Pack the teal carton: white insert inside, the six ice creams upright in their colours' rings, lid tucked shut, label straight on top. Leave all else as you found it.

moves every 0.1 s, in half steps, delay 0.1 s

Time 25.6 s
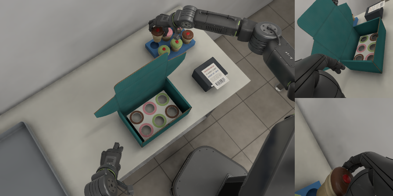C571 R513745415487599506411486543052t513507605i520572606m505572605r492534551l483533546e607698374 L474727268501600500490500400079t513507604i520415606m505415606r492466556l482468550e500668179

R590390454
R597398447
R602410436497498499500
R605420427
R604432415497496499500
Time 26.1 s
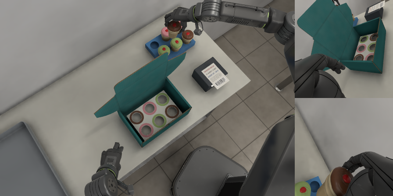C571 R531725406487599507410485542052t513507605i520572606m505572605r492535550l482534545e629689378 L474727268501600500490500400079t513507604i520415606m505415606r492466556l482468550e500668179

R602442405
R593454394
R579468384499498498500
R560482378
R538494373499498498500
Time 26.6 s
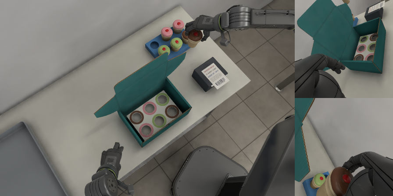C571 R549715386487599507410485541052t513507605i520572606m505572605r492535550l482534545e650681375 L474727268501600500490500400079t513507604i520415606m505415606r492466556l482468550e500668179

R515506372
R491514371497496499500e463512513
R466524374
R443530377
R425534384
